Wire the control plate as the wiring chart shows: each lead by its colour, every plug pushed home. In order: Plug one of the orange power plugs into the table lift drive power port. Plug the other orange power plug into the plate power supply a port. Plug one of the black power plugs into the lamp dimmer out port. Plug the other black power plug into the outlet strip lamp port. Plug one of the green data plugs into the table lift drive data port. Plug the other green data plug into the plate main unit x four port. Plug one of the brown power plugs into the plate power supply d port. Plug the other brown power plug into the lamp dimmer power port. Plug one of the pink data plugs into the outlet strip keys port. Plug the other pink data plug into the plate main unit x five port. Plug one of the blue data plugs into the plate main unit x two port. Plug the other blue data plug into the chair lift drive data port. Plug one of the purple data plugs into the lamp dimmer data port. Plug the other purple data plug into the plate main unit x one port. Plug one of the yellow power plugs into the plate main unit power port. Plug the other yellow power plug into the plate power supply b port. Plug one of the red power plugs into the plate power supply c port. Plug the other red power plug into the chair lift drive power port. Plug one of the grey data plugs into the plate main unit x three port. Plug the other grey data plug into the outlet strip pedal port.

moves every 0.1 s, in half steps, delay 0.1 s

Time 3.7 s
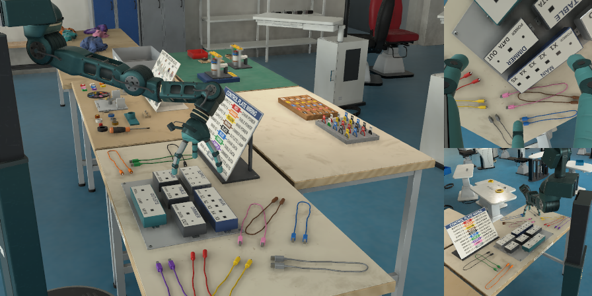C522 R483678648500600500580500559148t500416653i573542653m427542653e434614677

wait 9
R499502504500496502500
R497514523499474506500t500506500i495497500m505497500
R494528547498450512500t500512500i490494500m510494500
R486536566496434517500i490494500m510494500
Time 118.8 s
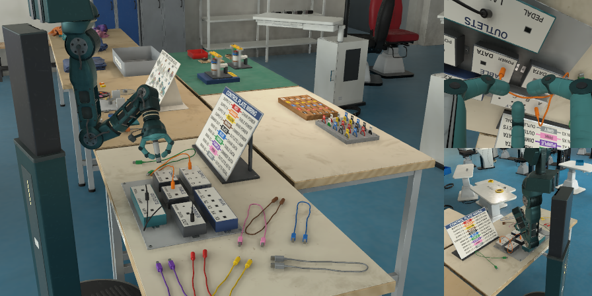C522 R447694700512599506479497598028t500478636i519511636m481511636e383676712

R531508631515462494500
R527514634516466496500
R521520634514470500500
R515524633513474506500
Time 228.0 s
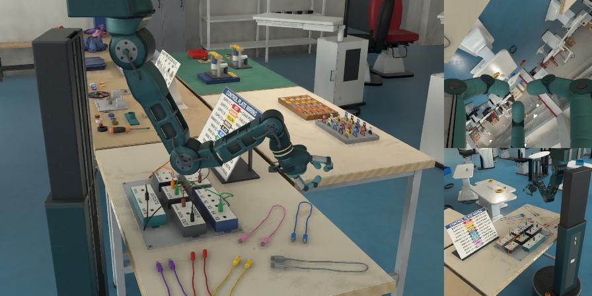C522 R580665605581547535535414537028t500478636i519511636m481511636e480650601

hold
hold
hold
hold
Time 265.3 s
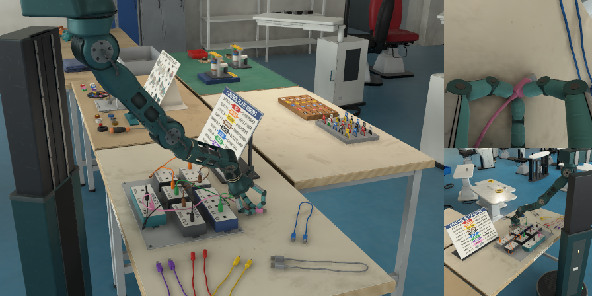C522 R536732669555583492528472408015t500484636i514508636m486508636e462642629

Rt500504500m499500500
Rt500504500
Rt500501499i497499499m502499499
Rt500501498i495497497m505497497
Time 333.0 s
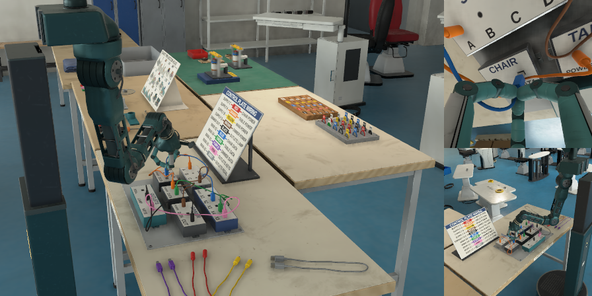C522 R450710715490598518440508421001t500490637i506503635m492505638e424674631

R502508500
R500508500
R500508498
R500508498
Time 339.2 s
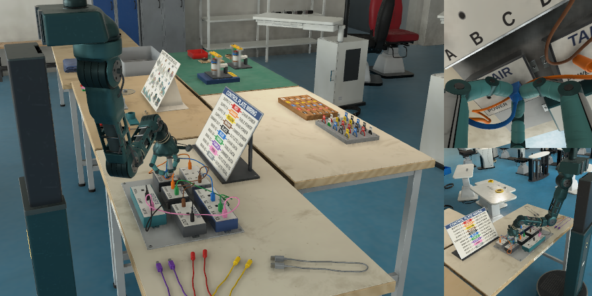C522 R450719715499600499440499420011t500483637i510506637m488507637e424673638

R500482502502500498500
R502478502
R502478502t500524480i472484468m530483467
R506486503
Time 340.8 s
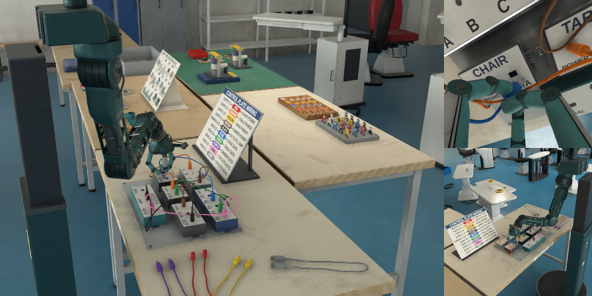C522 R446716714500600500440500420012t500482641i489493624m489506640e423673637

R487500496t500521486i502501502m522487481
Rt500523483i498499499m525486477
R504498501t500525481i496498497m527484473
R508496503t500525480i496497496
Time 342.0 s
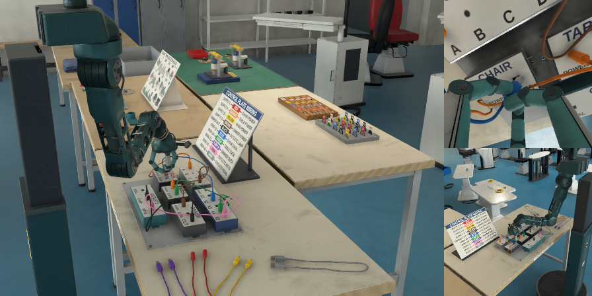C522 R450715715500600500440500420011t500483641i490494625m489506642e424673638

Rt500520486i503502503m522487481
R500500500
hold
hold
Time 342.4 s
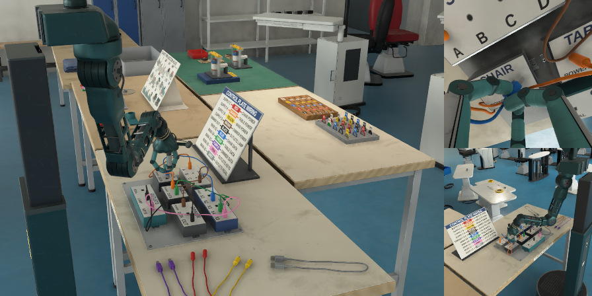C522 R450715715500600500440500420010t500483641i491495626m489506642e424672639

Rt500521484i499499499m523487478
Rt500523483i497498497m526485475
R500496500t500525480i494497494m528484471
R500488500t500524482i497498497m527485474
R500476500t500520485i503501503m522487480
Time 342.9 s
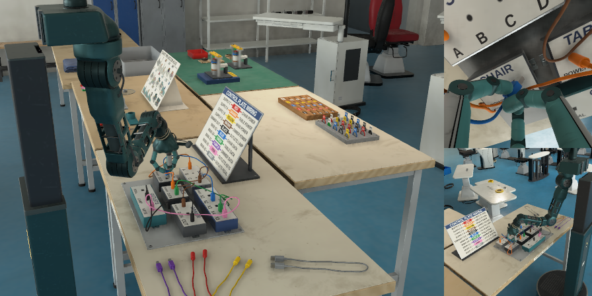C522 R450715715500600500440500420013t500483641i488493623m489506642e424672639

R500464500t500520486i505503506
R500458500
R500456500i502501502
R500466500t500522484i498499498m525486477
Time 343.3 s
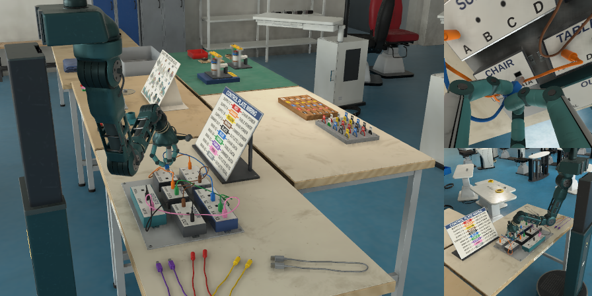C522 R450708715500600500440500420010t500483642i491495627m489506642e425672640

R500482500t500524481i496498495m527484473
Rt500525480i495497494m528484471
Rt500522484i499500500m525486477
Rt500520486i504502505m522487480
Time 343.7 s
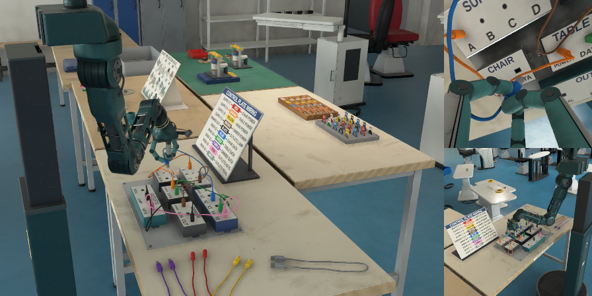C522 R450704715500600500440500420013t500483642i487493622m489506642e425671642

R506492501505512505500
R519480504514532516500i503502503
R529470506522546527500t500522484i498499497m525486477
R533466508524552531500t500524481i495497493m527485473
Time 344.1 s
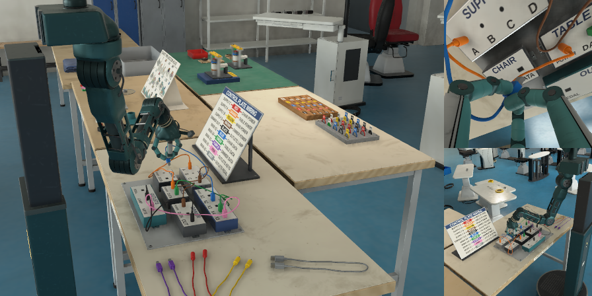C522 R453701716493599507429500430011t500483642i491495627m489506642e426671642

R535466508526554531500i497498496
R535468506524556529500t500520485i502501503m523487480
R535472504524554531500t500520486i505503507
R537474505524554531500t500521485i503502505m524487479
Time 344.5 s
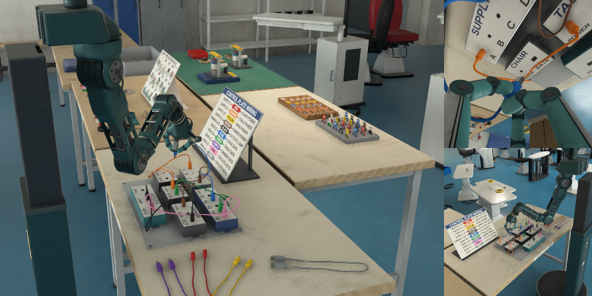C522 R460694718478593531408491462012t500483642i489493624m489506642e431671641

R539478505524554531500i501501501m523487479
R539480505524554531500t500522484i498499497m525486477
R539484503524554531500t500524481i495497494m527485473
R539486503524556531500t500526479i494497493m530483469
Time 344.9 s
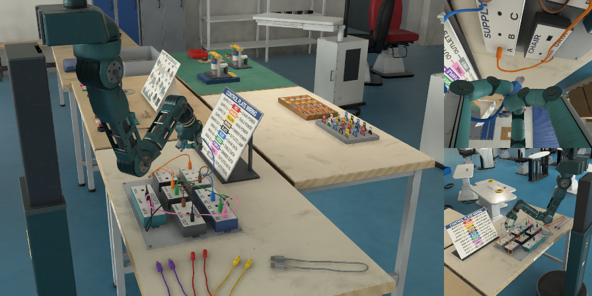C522 R468689720475579556404472496011t500483642i490494625m489506642e434671639

R541486503524556533500t500528476i494497493m531482465
R541488503524554533500t500530474i495497495m533481461
R543492503522554533500t500529474i497499498
R543494503522554531500i499499501
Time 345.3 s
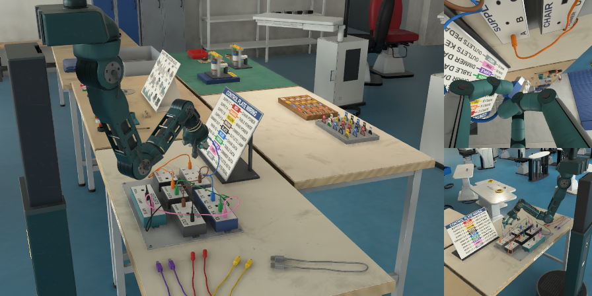C522 R476686721485562577418448525016t500483642i483490618m489506642e435672636

R543496503524554531500t500530472i499500501m534481459
R542496501524554533500t500529474i501500502m533481462
R544498500524554533500t500528476i502501502m531482465
R546500498524554533500
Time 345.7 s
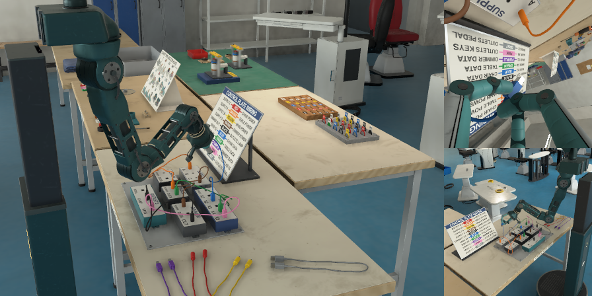C522 R486685722504546589447426541016t500483642i483490619m489506642e435672633

R544504498524554533500t500530473i499499498m533481460
R546506496524556531500t500531472i497498496m534480458
R546508496524556531500
R546510496524554533500t500528475i501501502m532482464
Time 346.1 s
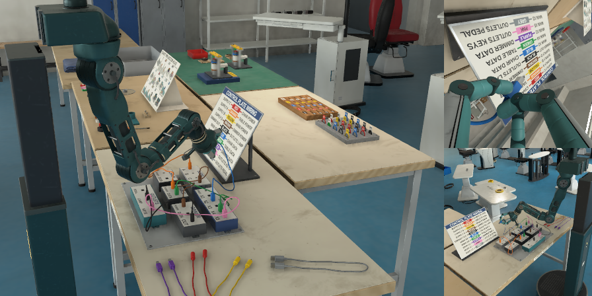C522 R496686721531535589484410541017t500483642i482490618m489506642e434673632

R546510494524554533500t500525480i506503507m528484471
R545512492524556531500t500523482i508505509m526485475
R543516491524556531500t500521485i508505509m523486479
R543518489524554531500t500520485i506503505m523487480
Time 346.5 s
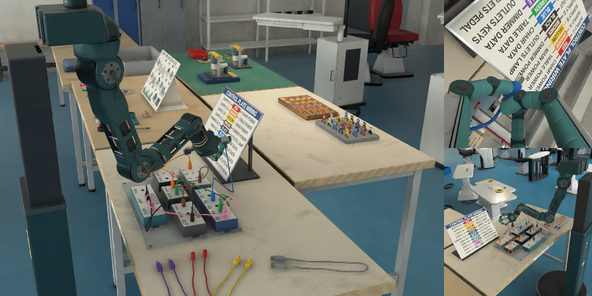C522 R507688720556530577519405523013t500483642i487493624m489506642e435672633

R543520487524554531500t500521484i502501502m524486478
R544522482524556531500t500524482i498499497m526485474
R542524481526556529500t500526479i495497494m529483470
R541526477526556529500
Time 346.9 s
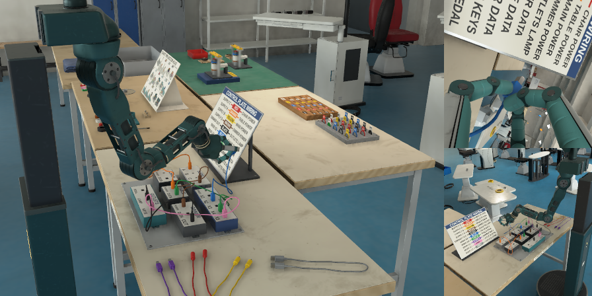C522 R516692716576533556544410494012t500483642i489494625m489506642e437672635

R541526473526556529500t500524481i499499499m527484473
R540526469526556529500t500521484i504502505m524486478
R538530467524558527500t500520485i506503507m523487480
R536530467524558527500i505503505
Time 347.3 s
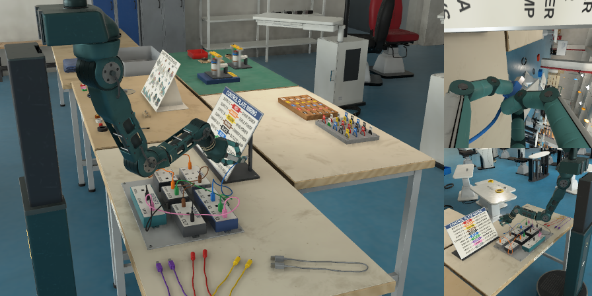C522 R525699710586543529551425458013t500483642i488493624m489506642e440670637

R532532468526556527500t500521484i501500500m524486478
R530532468526556527500t500523482i496498495m526485474
R528532470526558527500t500525480i493496491m529484471
R527532472525558525500t500522483i499499499m525486476
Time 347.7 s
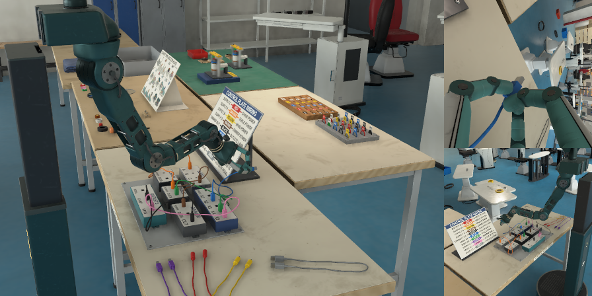C522 R532706702582557502540445427012t500483642i489494624m489506642e444668641

R524534479523558525500t500520485i504502505m523487480
R520534483521558524500i506503508
R513532490519554522500t500521484i503502503m524486478
R506532497514548518500i499500499
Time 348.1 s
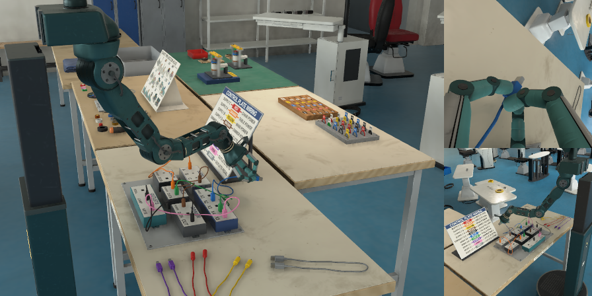C522 R537713697567571481513463408011t500483642i490494627m489506642e451663646

R502530504508536513500t500523482i496497494m526485474
R497528504t500525479i495497494m529484470
R494526501502504502500t500525480i497498497m528484471
R494528499t500522484i503502504m524486478
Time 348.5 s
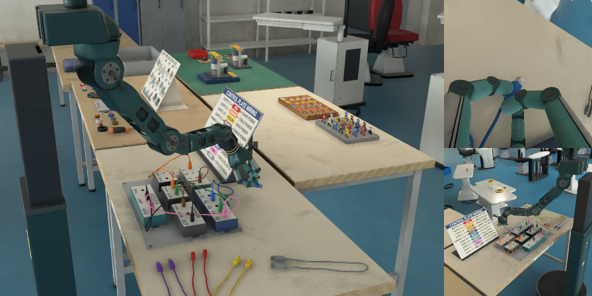C522 R536720698556577471496468405013t500483642i487492622m489506642e457657652

R496528501t500520486i505503507m523487480
R496528502m523487480
R498526502i502501502m523487480
R498522502t500522483i497498496m525486476
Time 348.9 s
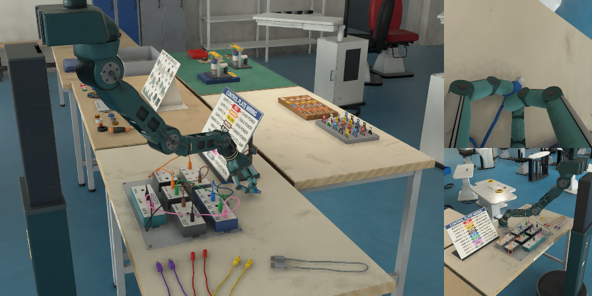C522 R536726698556578472496469405011t500483642i490494627m489506642e457657653

R498516500t500524481i494497493m528485473
R498508500t500525480i494496492m529484471
Rt500524481i499499499m527485473
Rt500520485i505503507m523487480
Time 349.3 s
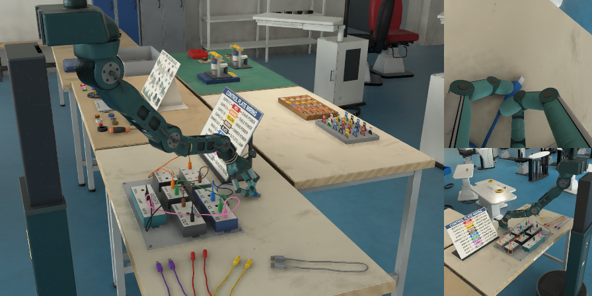C522 R535728698557578472496469405015t500483642i485492620m489506642e458656654

Ri507504508m523488480
Rt500511493i502501502m513493491
Rt500501500i496498495m501500500
Rt500499500i496498494m499500500
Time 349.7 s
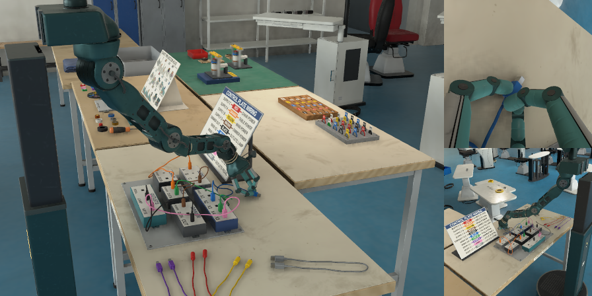C522 R535728698556578472496469405011t500483642i490494626m489506642e458656654

Rt500498500i498499496m498501500
Rt500498499i501501499m498501499
Rt500497499i502501500m498501499
Rt500495497i516509508m494503497
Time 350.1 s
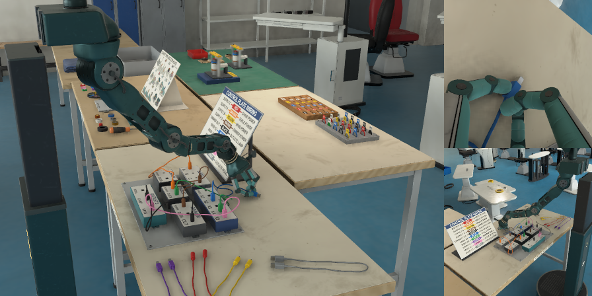C522 R535728698556578472496469405016t500480642i487493621m487508642e458656654

Rt500493496i525515512m492504496
Rt500495496i526515513m494503496
Rt500500497i520512509m497502497
R500498500t500503498m500500498
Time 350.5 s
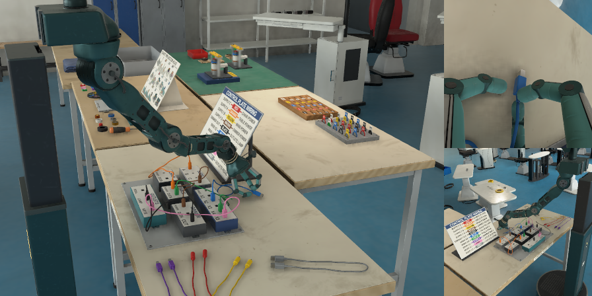C522 R535728698556578472496469405024t500474638i510506633m481511638e458656654

Rt500504499
R500494500
R500484500i501501501
R500476500
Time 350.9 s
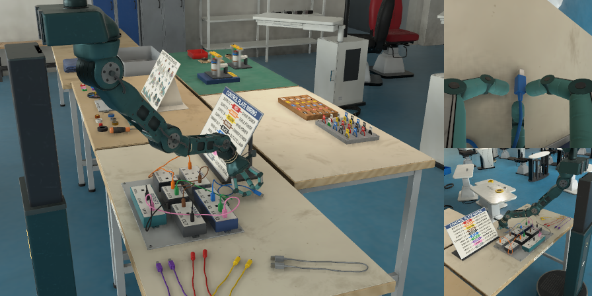C522 R535727698556578472496469405027t500478636i518510636m481511636e458656653

R500472500
R500478500
R500488500
R500498500498498502500
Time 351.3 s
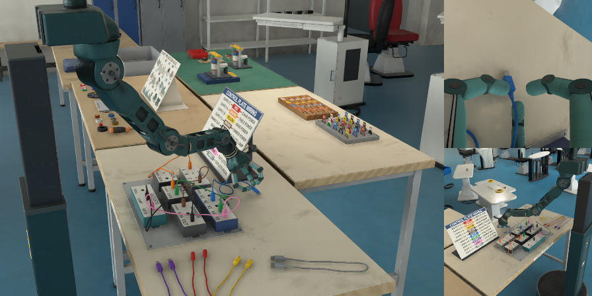C522 R535723698556578472496469405027t500478636i519511636m481511636e456657652

R500500500
R500500500500500500500
hold
R502500498
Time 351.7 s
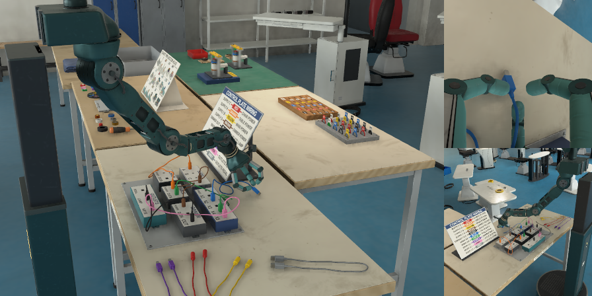C522 R535722698556578472497469405027t500478636i519511636m481511636e456657652

R507498495
R513498490
R517498490
R519498488
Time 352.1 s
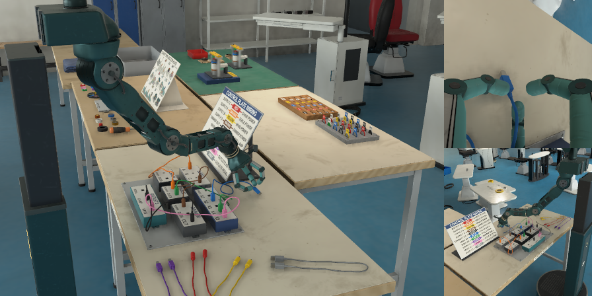C522 R537722697556578472497468405027t500478636i519511636m481511636e457657652

R519496488
R517496490
R511492493
R504490498
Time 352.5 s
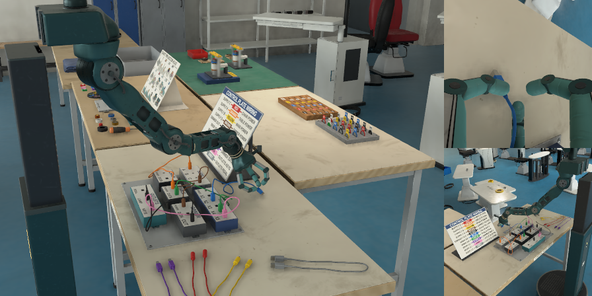C522 R541721694556578472497469405027t500478636i519511636m481511636e459656651

R498492500
hold
R500500500
hold
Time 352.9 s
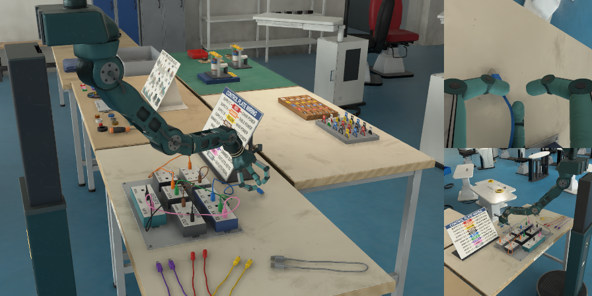C522 R541720694556578472497469405027t500478636i519511636m481511636e459656651

R502498500
R500490500
R500482498
R499476496
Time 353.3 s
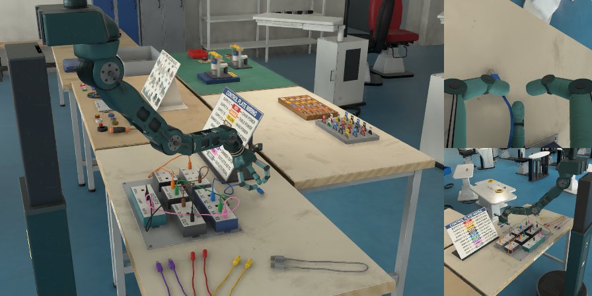C522 R541719694556578472497469405027t500478636i519511636m481511636e459657651

R501470496
R501468496
R501472494
R501478496
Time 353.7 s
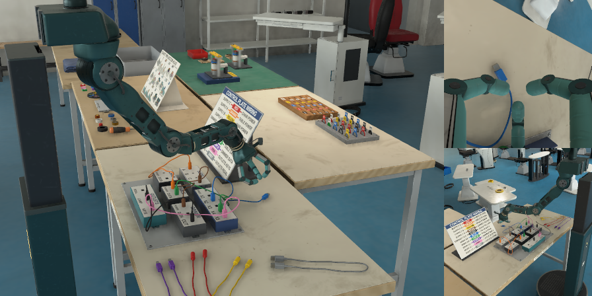C522 R541713693556578472497469405027t500478636i519511636m481511636e458658649

R502484498
hold
hold
hold
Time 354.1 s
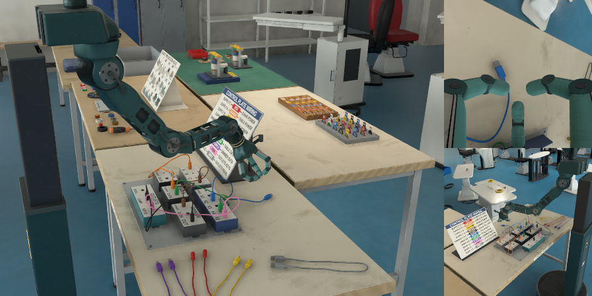C522 R541710693556578472497469405027t500478636i519511636m481511636e458658649

R501498490493482505500
R499494480487462512500
R498492470484448514500
R498490466484442516500
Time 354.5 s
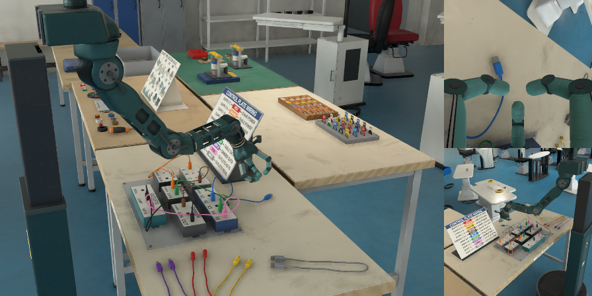C522 R541709690557579477515463408027t500478636i519511636m481511636e459658647

R497490464484440516500
R498490466486444514500
R497494478491464509500
hold
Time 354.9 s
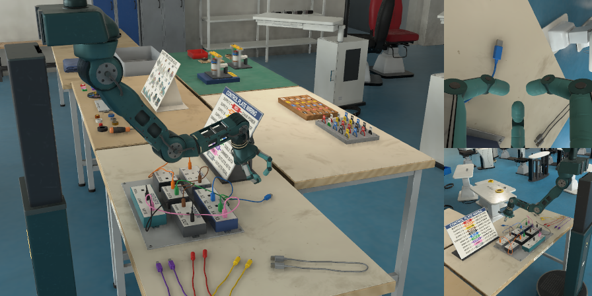C522 R541708684555583492553458427027t500478636i519511636m481511636e462659642

hold
hold
B505500500
B517500500
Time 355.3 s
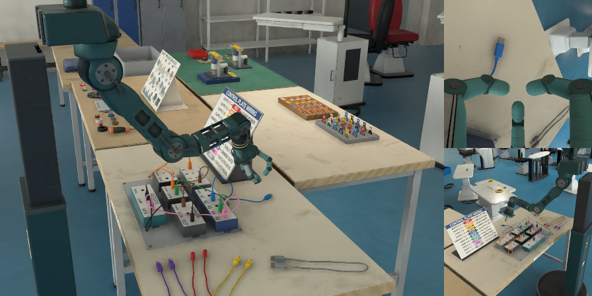C522 R540708683554584492555458428027t500478636i519511636m481511636e462659641

B532500500
R508506503500500502500 B541500500
B538500500
B526500500
